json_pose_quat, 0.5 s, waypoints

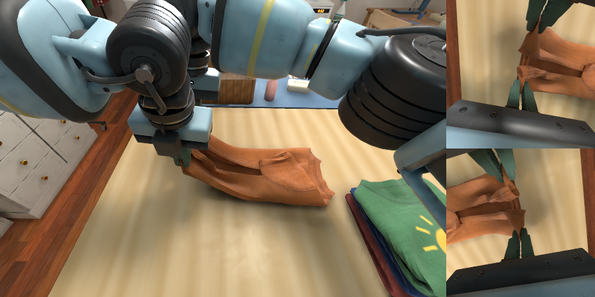R 558 74 898, -10 6 -99, 8 100 5, 5. L 449 84 897, 11 5 -99, -9 -99 -6, 6. Base. Camera 232 1 1172, 67 1 -74, 2 -100 0
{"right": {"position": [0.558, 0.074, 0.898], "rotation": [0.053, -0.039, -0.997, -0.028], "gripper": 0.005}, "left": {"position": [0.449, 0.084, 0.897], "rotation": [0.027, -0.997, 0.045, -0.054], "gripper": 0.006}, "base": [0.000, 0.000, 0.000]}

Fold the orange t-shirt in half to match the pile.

{"right": {"position": [0.558, 0.071, 0.963], "rotation": [0.054, -0.038, -0.997, -0.044], "gripper": 0.000}, "left": {"position": [0.450, 0.079, 0.962], "rotation": [0.041, -0.997, 0.046, -0.054], "gripper": 0.007}}
